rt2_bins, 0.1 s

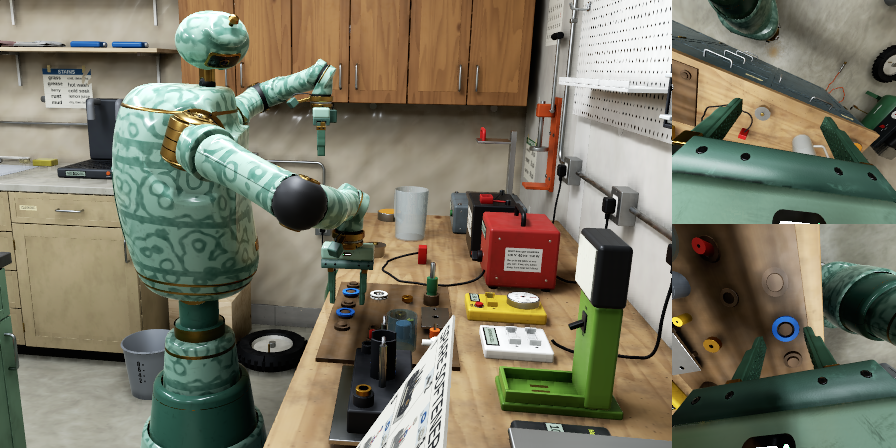R 360 -193 51, 0 -1 -100, -99 14 0, 53. L 309 341 310, 0 0 -100, 0 100 0, 110. Base. Camera 276 -1489 542, 4 97 -24, 100 -4 1

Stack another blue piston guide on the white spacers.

0 127 127 125 128 128 128 131 128 128 128 128 128 128 0 128 128 128
